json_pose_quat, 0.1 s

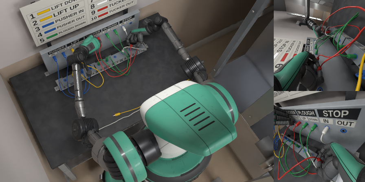R 585 -177 77, -43 63 -65, 90 31 -31, 0, tips 15 36 106, 21 57 110, 6 45 63, -10 44 55, -22 42 51. L 669 22 146, 67 -14 -73, 1 98 -17, 2, tips 17 -34 107, 19 -57 108, 7 -45 62, -10 -44 56, -22 -42 51. Base. Camera -141 326 1492, 31 -26 -91, -51 -86 7
{"right": {"position": [0.585, -0.177, 0.077], "rotation": [0.404, -0.578, -0.699, -0.114], "gripper": 0.000, "thumb": [0.015, 0.036, 0.106], "index": [0.021, 0.057, 0.110], "middle": [0.006, 0.045, 0.063], "ring": [-0.010, 0.044, 0.055], "little": [-0.022, 0.042, 0.051]}, "left": {"position": [0.669, 0.022, 0.146], "rotation": [0.359, -0.026, 0.929, -0.084], "gripper": 0.002, "thumb": [0.017, -0.034, 0.107], "index": [0.019, -0.057, 0.108], "middle": [0.007, -0.045, 0.062], "ring": [-0.010, -0.044, 0.056], "little": [-0.022, -0.042, 0.051]}, "base": [0.000, 0.000, 0.000]}

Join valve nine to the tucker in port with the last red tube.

{"right": {"position": [0.585, -0.170, 0.076], "rotation": [0.394, -0.570, -0.708, -0.138], "gripper": 0.001, "thumb": [0.019, 0.048, 0.100], "index": [0.021, 0.043, 0.101], "little": [-0.021, 0.042, 0.051]}, "left": {"position": [0.670, 0.022, 0.146], "rotation": [0.360, -0.026, 0.929, -0.084], "gripper": 0.000, "thumb": [0.020, -0.057, 0.091], "index": [0.024, -0.036, 0.092], "ring": [-0.010, -0.044, 0.055], "little": [-0.022, -0.042, 0.050]}}
